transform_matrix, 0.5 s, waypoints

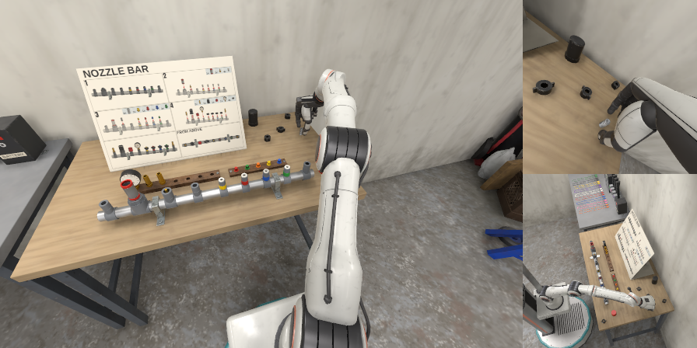R 828 -301 38, 0 0 -100, 100 -1 0, 27, tips 21 33 177, 21 100 178, 9 62 105, -14 57 93, -30 55 84. Base. Camera 21 132 597, 69 -20 -70, -28 -96 0
matrix: 0.010 1.000 0.002 0.828 1.000 -0.010 -0.002 -0.301 -0.002 0.002 -1.000 0.038; gripper: 0.027; thumb: 0.021 0.033 0.177; index: 0.021 0.100 0.178; middle: 0.009 0.062 0.105; ring: -0.014 0.057 0.093; little: -0.030 0.055 0.084
base: 0.000 0.000 0.000

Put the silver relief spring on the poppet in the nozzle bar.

matrix: 0.011 1.000 0.002 0.828 1.000 -0.011 -0.003 -0.302 -0.003 0.002 -1.000 0.039; gripper: 0.010; thumb: 0.021 0.046 0.177; index: 0.021 0.087 0.178; middle: 0.009 0.062 0.106; little: -0.030 0.055 0.085
